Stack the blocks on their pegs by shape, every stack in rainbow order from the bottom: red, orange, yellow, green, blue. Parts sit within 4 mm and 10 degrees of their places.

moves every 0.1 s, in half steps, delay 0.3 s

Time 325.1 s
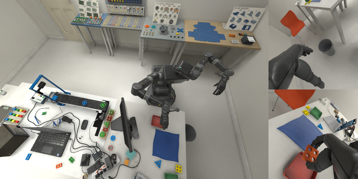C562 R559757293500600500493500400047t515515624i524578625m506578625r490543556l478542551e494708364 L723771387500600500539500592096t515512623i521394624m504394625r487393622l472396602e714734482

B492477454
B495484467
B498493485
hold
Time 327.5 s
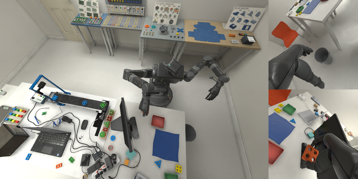C562 R512701312500600500477500403047t516516624i524578625m506578625r490543556l478542551e479691394 L701771373500600500554500584096t515512623i521394624m504394625r487393622l472396602e707734468

R419428523
R410440522
R401456518
R396474514
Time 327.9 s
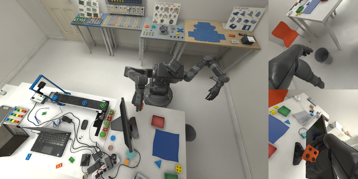C562 R498684317501600500476500403047t516516624i524578625m506578625r490543556l478542551e482685396 L701771373500600500554500584096t515512623i521394624m504394625r487393622l472396602e707734468

R391494510
R393508506
R396524503
R399538500499502502500
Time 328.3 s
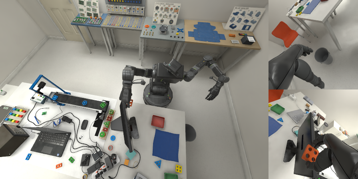C562 R476678320501600500476500403047t516516624i524578625m506578625r490543556l478542551e482685397 L701771373500600499554500584096t515512623i521394624m504394625r487393622l472396602e707734468

R405552498
R412560494
R419570493
R426576491
